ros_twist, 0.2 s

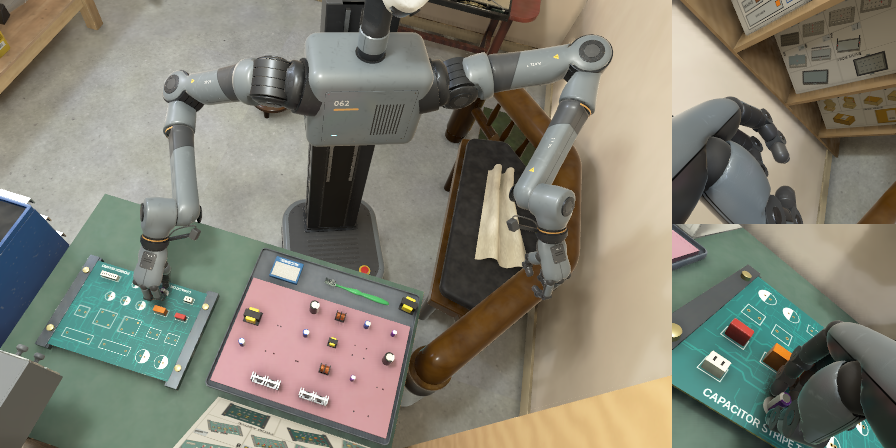R 406 -528 40, 7 0 -100, 92 -39 6, 9, tips 16 35 124, 25 62 125, 6 58 124, -14 43 57. L 511 378 183, 1 0 -100, -97 -26 -1, 11, tips 17 -28 107, 26 -65 109, 6 -44 75, -13 -40 66. Base. Camera 863 -225 1164, -48 13 -87, 11 99 8

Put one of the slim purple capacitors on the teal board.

right_twist: {linear: {x: 0.000, y: 0.000, z: 0.043}, angular: {x: 0.00, y: 0.00, z: 0.00}}
right_gripper: {position: 0.030}
right_thumb: {thumb_x: 0.000, thumb_y: -0.043, thumb_z: 0.002}
right_index: {index_x: 0.005, index_y: 0.042, index_z: 0.003}
right_middle: {middle_x: 0.000, middle_y: 0.047, middle_z: 0.000}
right_ring: {ring_x: 0.000, ring_y: -0.006, ring_z: 0.025}
left_twist: {linear: {x: 0.000, y: 0.000, z: 0.000}, angular: {x: 0.00, y: 0.00, z: 0.00}}
left_gripper: {position: 0.011}
left_thumb: {thumb_x: 0.000, thumb_y: 0.000, thumb_z: 0.000}
left_index: {index_x: 0.000, index_y: 0.000, index_z: 0.000}
left_middle: {middle_x: 0.000, middle_y: 0.000, middle_z: 0.000}
left_ring: {ring_x: 0.000, ring_y: 0.000, ring_z: 0.000}
cmd_vel: {linear: {x: 0.000, y: 0.000}, angular: {z: 0.00}}
